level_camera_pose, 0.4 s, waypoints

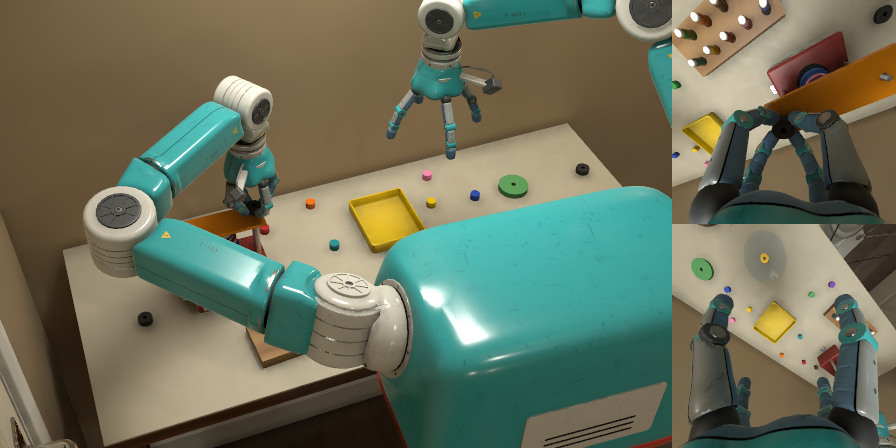R 155 925 1142, 0 100 0, -96 0 -28, 126, tips 0 -73 123, 72 0 123, 0 72 123, -72 0 123. L -141 1053 1086, 1 100 0, -79 1 -62, 19, tips 0 16 122, 16 0 122, 0 -17 122, -16 0 122. Base. Camera 1230, 0 71 70, 100 0 0
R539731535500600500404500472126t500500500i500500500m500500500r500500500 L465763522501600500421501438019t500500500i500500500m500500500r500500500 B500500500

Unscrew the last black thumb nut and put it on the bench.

L461756521501600500421501439004t500491496i487501493m499513493r514501493
